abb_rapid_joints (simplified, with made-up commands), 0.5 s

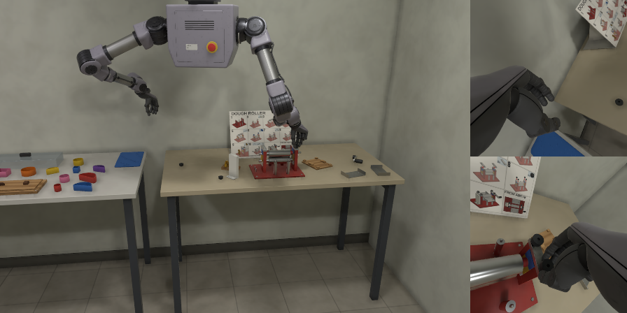R joints -29 22 98 -9 -40 50, 299 -434 163, -1 1 -100, 87 -49 -1, 18, tips 15 30 124, 22 63 126, 5 63 125, -12 42 56, -28 40 52. L joints -46 62 126 25 -32 26, 318 385 311, 1 0 -100, -94 34 -1, 31, tips 15 -24 124, 23 -70 125, 5 -70 125, -13 -70 121, -33 -71 109. Torso joints 762. Base. Camera -1744 -383 822, 93 13 -34, 14 -99 0
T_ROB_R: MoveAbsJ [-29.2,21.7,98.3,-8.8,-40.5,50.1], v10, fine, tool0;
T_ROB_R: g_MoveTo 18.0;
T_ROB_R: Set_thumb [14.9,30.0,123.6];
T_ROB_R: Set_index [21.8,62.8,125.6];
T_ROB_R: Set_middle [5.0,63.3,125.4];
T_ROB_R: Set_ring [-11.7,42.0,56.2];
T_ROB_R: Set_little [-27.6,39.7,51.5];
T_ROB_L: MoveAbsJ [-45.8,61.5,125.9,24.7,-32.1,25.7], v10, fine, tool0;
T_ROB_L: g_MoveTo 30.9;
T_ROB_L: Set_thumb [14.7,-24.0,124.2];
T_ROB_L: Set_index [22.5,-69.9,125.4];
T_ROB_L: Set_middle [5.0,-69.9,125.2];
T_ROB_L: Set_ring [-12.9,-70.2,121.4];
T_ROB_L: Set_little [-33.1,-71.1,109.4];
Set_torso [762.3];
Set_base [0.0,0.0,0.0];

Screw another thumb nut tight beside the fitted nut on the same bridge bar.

T_ROB_R: MoveAbsJ [-12.7,8.8,88.5,-28.5,-82.0,102.8], v200, fine, tool0;
T_ROB_R: g_MoveTo 3.3;
T_ROB_R: Set_thumb [16.8,40.6,120.7];
T_ROB_R: Set_index [20.8,54.6,123.2];
T_ROB_R: Set_middle [5.0,55.3,122.3];
T_ROB_R: Set_ring [-11.7,43.1,56.1];
T_ROB_R: Set_little [-27.5,39.9,51.3];
T_ROB_L: MoveAbsJ [-45.8,61.5,125.9,24.8,-32.1,25.6], v10, fine, tool0;
T_ROB_L: g_MoveTo 31.0;
T_ROB_L: Set_thumb [14.6,-24.1,124.2];
T_ROB_L: Set_index [22.2,-69.9,125.4];
T_ROB_L: Set_middle [5.0,-69.4,125.2];
T_ROB_L: Set_ring [-12.4,-70.3,121.4];
T_ROB_L: Set_little [-32.9,-71.3,109.4];
Set_base [0.0,0.3,0.0];
